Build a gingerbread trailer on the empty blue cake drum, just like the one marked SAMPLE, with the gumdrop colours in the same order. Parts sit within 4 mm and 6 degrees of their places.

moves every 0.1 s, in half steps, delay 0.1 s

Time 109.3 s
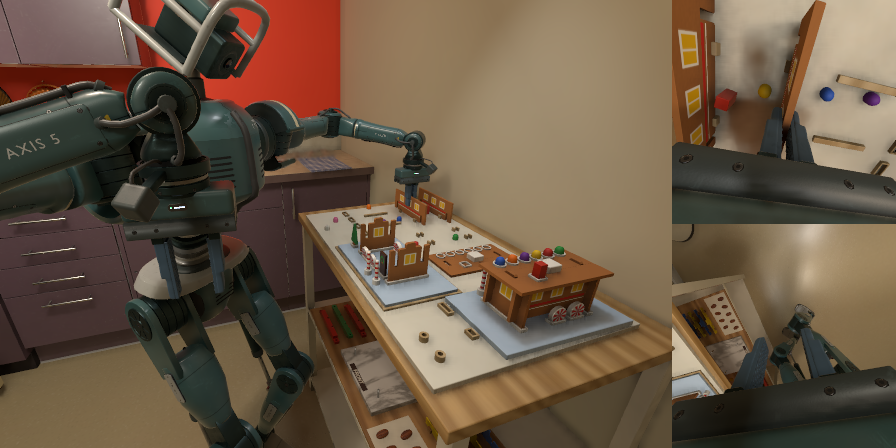C522 R454557338499600500402499478040e389523308 L565594527501600500405501470006e495529553

L489448465
L481460436
L479468414
L475472407
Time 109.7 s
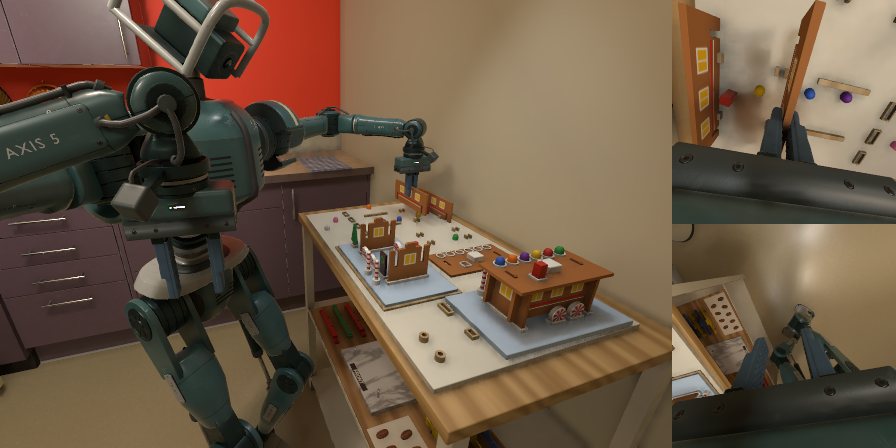C522 R454557338499600500402499478040e389523308 L563584520501600500405501470006e495528553

L473476403
L473476403
L473478403
L472478402
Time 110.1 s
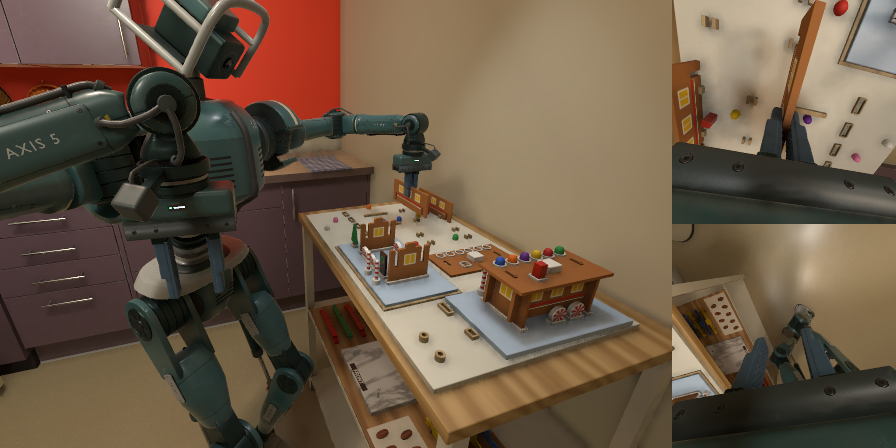C522 R454557338499600500402499478040e389523308 L558578500501600500405501470006e501530550

L472478402
L474478401e554504453
L475478403e553498449
L473478403e552500443
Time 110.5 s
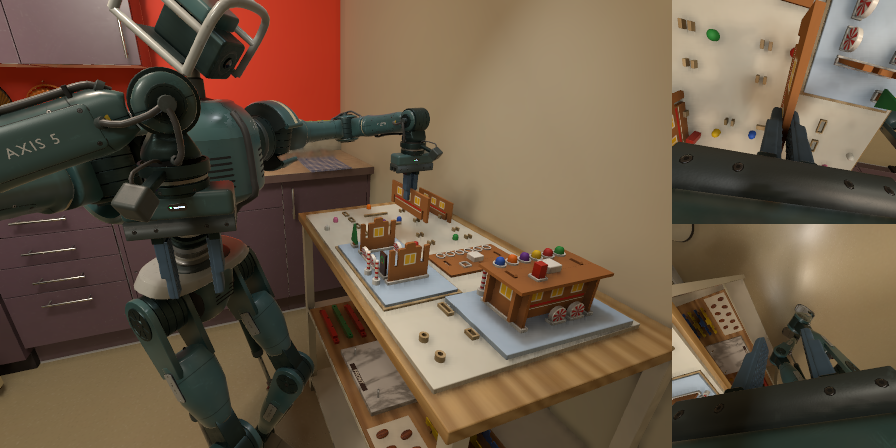C522 R454557338499600500402499478040e389523308 L552573479501600500405501470006e511532541

L473478403
L472480402
L472480402500498500500
L473484405
